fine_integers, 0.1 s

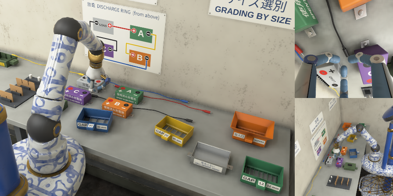R 542 87 891, 8 12 -99, -65 76 3, 22, tips 0 -19 132, 17 10 132, -17 10 132. Base. Camera -572 -617 1690, 79 30 -54, 39 -92 6
54162,8695,89076,-10475,28327,1230,2249,0,-1896,13221,1674,975,13205,-1677,977,13207,0,0,0

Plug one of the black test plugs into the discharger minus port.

54135,8752,87533,-10524,28497,1268,2256,0,-1890,13220,1607,953,13207,-1606,955,13207,-8,8,-1
